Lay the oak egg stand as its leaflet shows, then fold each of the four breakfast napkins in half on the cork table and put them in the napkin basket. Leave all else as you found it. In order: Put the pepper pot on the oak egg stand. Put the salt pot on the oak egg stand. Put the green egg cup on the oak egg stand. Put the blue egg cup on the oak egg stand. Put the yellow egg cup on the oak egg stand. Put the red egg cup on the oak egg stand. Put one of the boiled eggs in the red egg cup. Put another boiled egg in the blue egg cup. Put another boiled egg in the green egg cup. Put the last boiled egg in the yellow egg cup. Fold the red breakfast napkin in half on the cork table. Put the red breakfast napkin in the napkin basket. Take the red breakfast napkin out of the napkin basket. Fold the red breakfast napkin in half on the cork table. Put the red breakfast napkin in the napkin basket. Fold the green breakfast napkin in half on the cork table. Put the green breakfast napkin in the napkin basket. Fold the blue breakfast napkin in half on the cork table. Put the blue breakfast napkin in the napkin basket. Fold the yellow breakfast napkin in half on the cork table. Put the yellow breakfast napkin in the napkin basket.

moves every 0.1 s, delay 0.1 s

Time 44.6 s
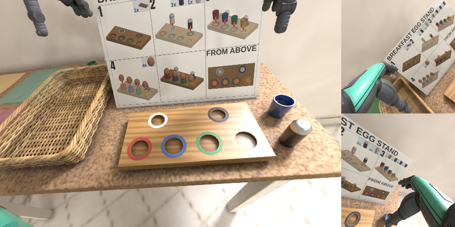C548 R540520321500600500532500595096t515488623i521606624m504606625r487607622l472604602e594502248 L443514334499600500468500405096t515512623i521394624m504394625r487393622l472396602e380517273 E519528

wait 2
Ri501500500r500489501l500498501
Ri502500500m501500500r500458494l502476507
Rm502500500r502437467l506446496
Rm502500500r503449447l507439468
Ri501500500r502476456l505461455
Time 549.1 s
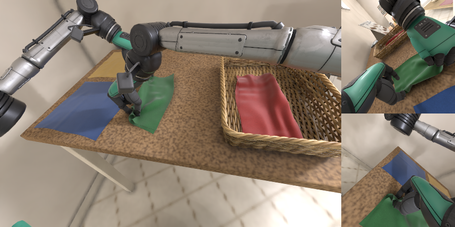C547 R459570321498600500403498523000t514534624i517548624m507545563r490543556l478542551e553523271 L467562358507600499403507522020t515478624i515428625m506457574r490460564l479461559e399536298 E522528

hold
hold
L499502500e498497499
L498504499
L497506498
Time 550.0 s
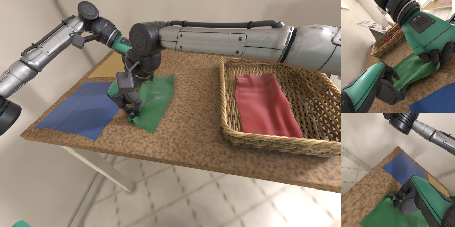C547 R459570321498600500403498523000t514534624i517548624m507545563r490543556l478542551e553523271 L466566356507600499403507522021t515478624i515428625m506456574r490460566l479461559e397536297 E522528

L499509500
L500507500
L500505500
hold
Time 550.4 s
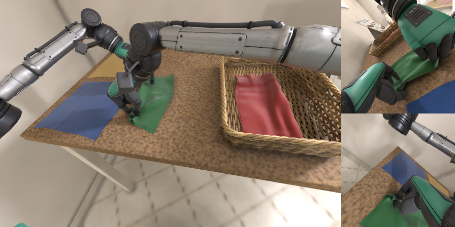C547 R459570321498600500403498523000t514534624i517548624m507545563r490543556l478542551e553523271 L465570356507600499403507522021t515478624i515428625m506456574r490460566l479461559e396537296 E522528

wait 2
Lt500495500i500505500
hold
Lt500495500i500506500
Lt500495500i500506500
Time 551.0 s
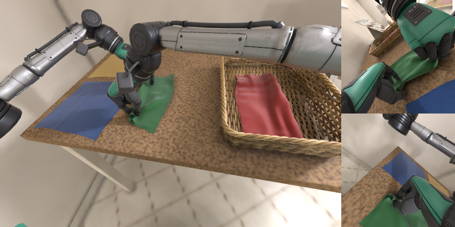C547 R459570321498600500403498523000t514534624i517548624m507545563r490543556l478542551e553523271 L465570356506600499403507522016t515475625i515431626m506456574r490460566l479461559e396537296 E522528

Lt500495500i500506500
Lt500495500i501506500
Lt500495500i501506500
Lt500495500i501506500
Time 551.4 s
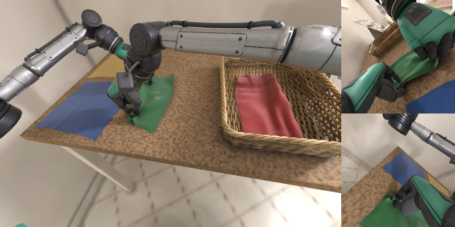C547 R459570321498600500403498523000t514534624i517548624m507545563r490543556l478542551e553523271 L465570356507600499403507522007t515469625i515438626m506456574r490460566l479461559e396537296 E522528

Lt500495500i501506500
Lt500495500i501506500
Lt500495500i501506500
Lt500495500i501507499
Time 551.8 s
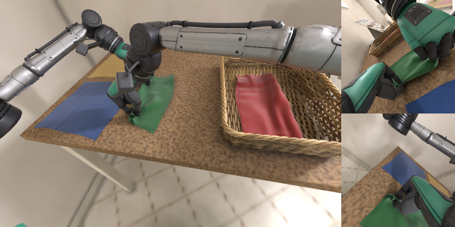C547 R459570321498600500403498523000t514534624i517548624m507545563r490543556l478542551e553523271 L465570356507600499403507522000t515464625i517445626m506456574r490460566l479461559e396537296 E522528

Lt500494500i501507498
Lt500492499
Lt500494499i500504499
Lt501490497i501509497m500500499r500500499
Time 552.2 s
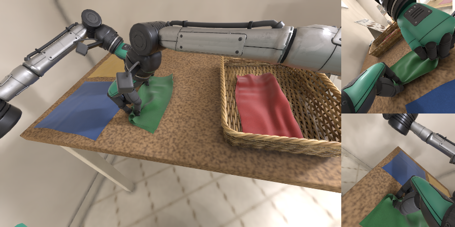C547 R459570321498600500403498523000t514534624i517548624m507545563r490543556l478542551e553523271 L465570356507600499403507522000t515462626i517447626m506456574r490460566l479461559e396537296 E522528

Lt501486495i502514495m500500497r500500497l500500497
Lt501485494i502515494l501500497
Lm500500497r500500497
Lm500500497r500500497l501499498
Lm500500497l500500498
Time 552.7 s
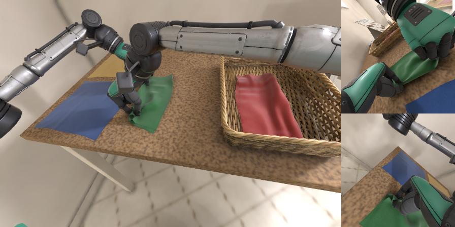C547 R459570321498600500403498523000t514534624i517548624m507545563r490543556l478542551e553523271 L465570356507600499403507522000t515461625i516447626m506456571r490460563l479461556e396537296 E522528

Lm500500497r500500497l500500498
Lm500500497r500500497l500500498
Lm500500497l500499498
Lm500500497r500499498l500499498
R499501500 L500498500m500500497
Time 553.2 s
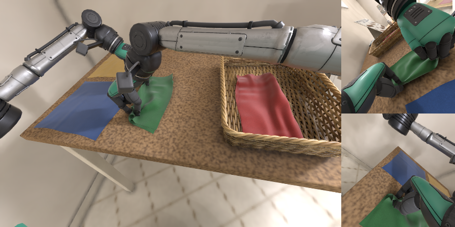C547 R459570321498600500403498523000t514534624i517548624m507545563r490543556l478542551e553523271 L465570356507600499403507522000t515461625i516447626m506456566r490460558l479460553e396537296 E522528

R500498500 L500495500m500499498r499499499l500499499
R500493500e501494499 L500491500m500499498r499499499l500499499
R501487499 L501488500500500501500
R501484499 L502484499501500502500r500499499
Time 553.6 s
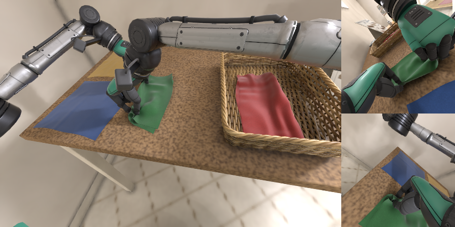C547 R459568320498600500403498522000t514534624i517548624m507545563r490543556l478542551e553521270 L465567356506600498403507522000t515461625i516447626m506455563r490458557l478459551e397537296 E522528

R502482499 L502482499r500499499
R502481499 L502481499500500501500
R502480500 L503481499500500501500r500499499
R502480500500500501500 L503481499500500503500
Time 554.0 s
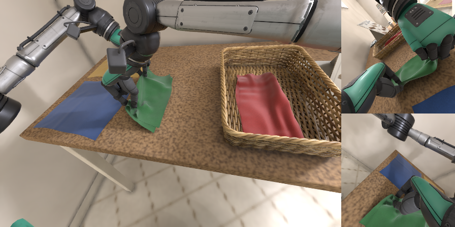C547 R460560320498600500403498522000t514534624i517548624m507545563r490543556l478542551e553518270 L466560356504600499403504522000t515461625i516447626m506455563r490458556l478458551e398535297 E522528

R502481499501500502500e503492498 L503480499501500504500e507489506
R502481499501500503500e505492498 L504480499501500505500e507489504
R502480499501500503500e504493498 L504480499501500505500e508490505
R501481499500500503500e504495498 L504481499501500504500
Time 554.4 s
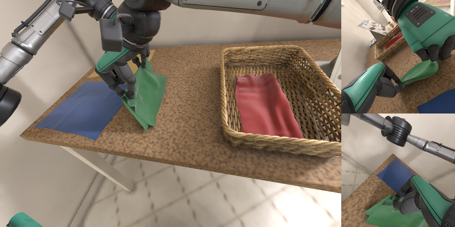C547 R461552320495600502403495522000t514534624i517548624m507545563r490543556l478542551e555515269 L467551356498600501403498522000t515461625i516447626m506455563r490457556l478458551e401531299 E522528

R501481500500500503500e504493497 L504481499501500504500
R502481500500500503500e503487496 L503481499501500505500
R502480499501500503500e503487496 L504480498501500504500
R502481499501500503500e503491497 L504482498501500504500
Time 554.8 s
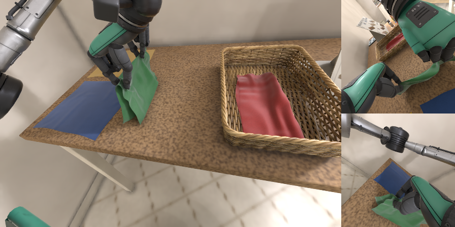C547 R461543320491600502403490522000t514534624i517548624m507545563r490543556l478542551e556511268 L469543355492600502403491522000t515461625i516447626m506455563r490457556l478458551e405527301 E522528

R501484499500500503500 L503485499500500504500
R501488500500500502500 L502488500500500503500
R501491500 L502491500
R501494500500500501500e502494497 L501494499501500501500
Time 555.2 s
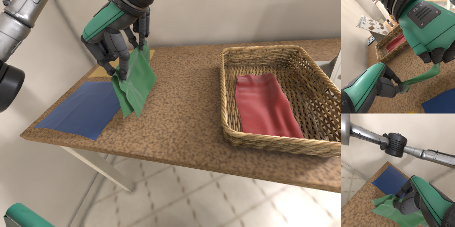C547 R461537320487599503403487522000t514534624i517548624m507545563r490543556l478542551e557508267 L470537355487599503403487522000t515461625i516447626m506455563r490457556l478458551e408523303 E522528

R500497500e502495497
hold
hold
hold
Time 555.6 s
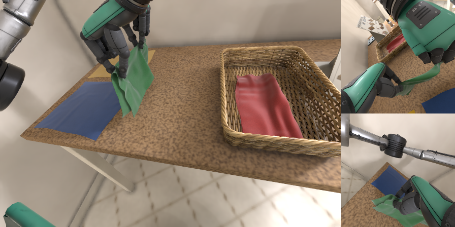C547 R462536320486599503404486522000t514534624i517548624m507545563r490543556l478542551e558507266 L470536355486599504403486522000t515461625i516447626m506455563r490457556l478458551e409523304 E522528

R500499499
hold
hold
hold
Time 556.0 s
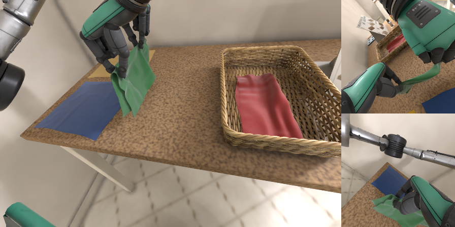C547 R462536320486599503404486522000t514534624i517548624m507545563r490543556l478542551e558507266 L470536355486599504403486522000t515461625i516447626m506455563r490457556l478458551e409523304 E522528

hold
hold
hold
hold
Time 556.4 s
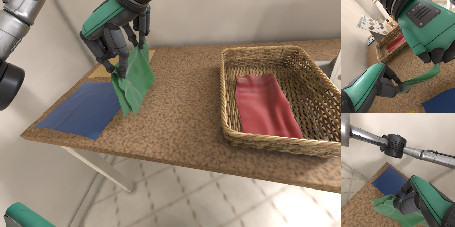C547 R462536320486599503404486522000t514534624i517548624m507545563r490543556l478542551e558507266 L470536355486599504403486522000t515461625i516447626m506455563r490457556l478458551e409523303 E522528

hold
hold
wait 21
R499501500501500503500 L499501500500500503500
R498503500502500506500 L499503501501500506500
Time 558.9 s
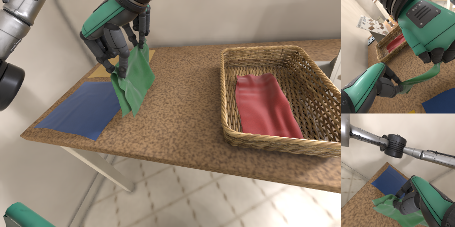C547 R462536320486599503404486522000t514534624i517548624m507545563r490543556l478542551e558507266 L470536355486599504404485522000t515461625i516447626m506455563r490457556l478458551e409523303 E522528

R497506500502500508500 L499505501502500508500
R497507500502500510500 L499506501502500510500
R502509499502500511500 L503508499502500511500
R509509498502500510500 L510510498502500510500
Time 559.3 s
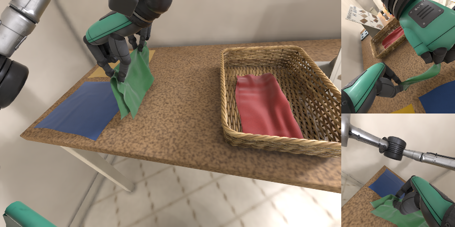C547 R460538320475597506406475522000t514534624i517548624m507545563r490543556l478542551e562512267 L469538356475597506406474521000t515461625i516447626m506455563r490457556l478458551e411522304 E522528

R514508497502500507500 L515509497502500507500
R516507496501500504500 L517507496
R517508496 L517507496501501501500
R517509496e516504494 L517508496500500501500
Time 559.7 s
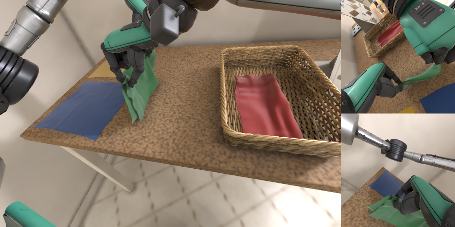C547 R466542319465593508409464521000t514534624i517548624m507545563r490543556l478542551e572519265 L475543354465593508409464521000t515461625i516447626m506455563r490457556l478458551e415522306 E522528

R516509496 L517509496
R516509496 L516510496500500499500
R515511496499500498500 L515511496500500497500
R514512496499500496500 L514511496499500496500e501503501
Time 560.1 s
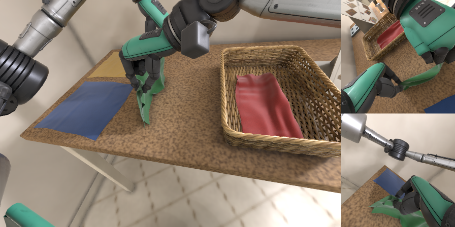C547 R473547317465593508409464521000t514534624i517548624m507545563r490543556l478542551e578521262 L482547353465593508409464521000t515461625i516447626m506455563r490457556l478458551e418523307 E522528

R513512497499499495500 L513511497499500495500
R513512497499499495500 L512512497499500495500
R513513497499500495500 L512514497499500495500
R512513497499500495500 L512514497499500495500
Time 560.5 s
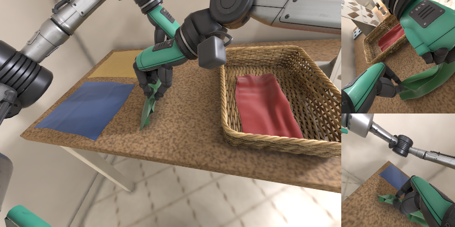C547 R479552316471596507407470521000t514534624i517548624m507545563r490543556l478542551e582522261 L488553351471596506407471521000t515461625i516447626m506455563r490457556l478458551e419526308 E522528

R512514497498500494500 L512514497499500494500
R512514497498500494500e504496497 L512514498499500494500
R511513497499500495500e504495497 L511514498499500495500
R511514497499500494500 L511514497499500495500
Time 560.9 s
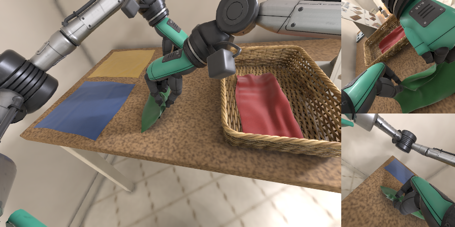C547 R484558315479598504405479522000t514534624i517548624m507545563r490543556l478542551e584521259 L494559350479598505405478522000t515461625i516447626m506455563r490457556l478458551e418529308 E522528

R511514497499500494500 L511514497499500494500
R511514497499500494500 L511514497499500494500
R509513497499500495500 L509513498499500495500
R508511498499500496500 L508511498499500496500
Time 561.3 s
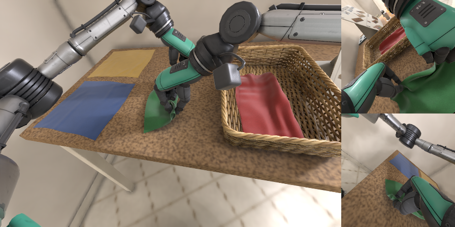C547 R489565313487599503403487522000t514534624i517548624m507545563r490543556l478542551e585521258 L499565349487599503403486522000t515461625i516447626m506455563r490457556l478458551e418534308 E522528

R506508499499500497500 L506508499500500496500
R504505499500500498500 L504505499500500497500
R502502499500500498500 L501502499
hold
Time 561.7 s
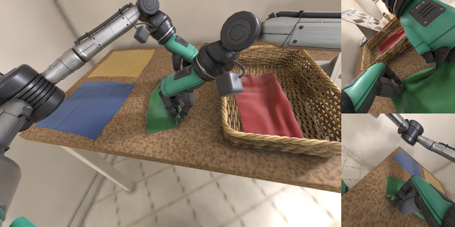C547 R492568313491600502403491522000t514534624i517548624m507545563r490543556l478542551e586521258 L501568348491600502403491522000t515461625i516447626m506455563r490457556l478458551e417536307 E522528

hold
R500500500
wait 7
Rt502511497i502491496m500500501 Lt501487496i502513496m500500501r500500501
Rt502504499i500501500m500499504r500498502l501498502 Lt501496498i501503498m500501505r500501502l500500502
Rt501496500i498514501m500499506r500498507l501498506 Lt501508499i499489500m500501509r500502506l501503505
Rt501492500i497519501m500498508r500499506l501498507 Lt500512499i498483500m500500508r500503507l501502507
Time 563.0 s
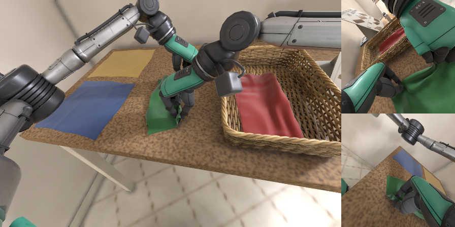C547 R492568313492600502403492522000t514534624i518548624m507544564r490542556l478541551e586521258 L501568348491600502403491522000t515461625i516447626m506455564r490458557l478458551e417536307 E522528

Rt500491501i497518501m500499507r500499504 Lt500514500i498485500m500500506r500501507
Ri499509500m499500505r500500502l500499503 Lt499508500i499493499m500501503l500500503
Rt500498500r500500502l500500502 Lt500503500i500499499m500500502r500500502l500500502
Rr500500502 Li500501500m500500501r500500501
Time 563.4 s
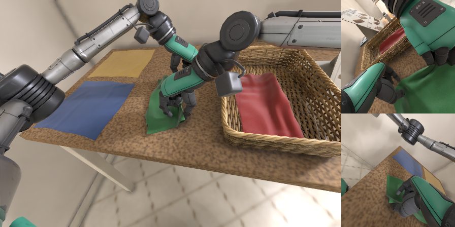C547 R492568313492600502403492522013t515527625i515567625m507543573r490540563l479539558e586521258 L501568348491600502403491522015t515474624i515432625m506456573r490460565l479461558e417536307 E522528

Rr500500502 Lr500500501
R501499500r500500502 L501500500
hold
R501499499 L501499499
R501498499 L501498499
